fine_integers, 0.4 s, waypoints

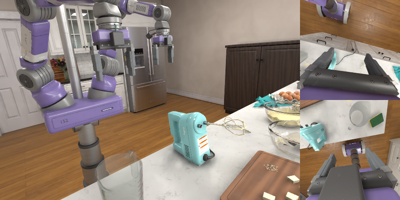R 503 9 363, 1 0 -100, 0 -100 0, 94. L 289 377 362, -2 -1 -100, -8 100 -1, 94. Camera 979 -208 427, -79 55 -28, 59 81 -8
50277,876,36349,31396,-6,217,9400,28905,37680,36206,1214,-31225,172,9400

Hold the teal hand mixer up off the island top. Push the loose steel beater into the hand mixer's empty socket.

49986,5127,34335,31383,36,1424,9400,32900,40920,31746,7760,-29590,1117,9400
